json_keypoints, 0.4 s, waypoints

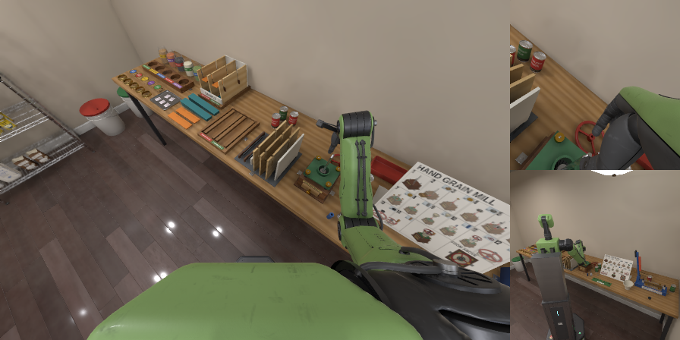R 545 -301 295, -1 0 -100, 84 -54 -1, 19, tips 15 23 125, 15 71 125, 6 43 74, -10 40 66. Base. Head 0 58. Camera 119 0 803, 53 0 -85, 0 -100 0
{"arm": {"points": [545.7, -300.9, 415.4, 528.1, -289.9, 295.6, 561.1, -311.1, 295.3], "thumb": [15.3, 22.7, 124.7], "index": [15.1, 70.6, 125.3], "middle": [6.1, 43.4, 74.1], "ring": [-9.9, 40.5, 65.8]}, "base": [0.0, 0.0, 0.000], "head": [0.000, 1.011]}

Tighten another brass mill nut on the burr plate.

{"arm": {"points": [536.1, -250.1, 379.9, 517.5, -243.1, 259.9, 554.4, -257.1, 259.9], "thumb": [15.3, 22.6, 124.8], "index": [15.0, 70.9, 125.9], "middle": [5.9, 43.6, 73.5], "ring": [-9.7, 40.6, 65.4]}}
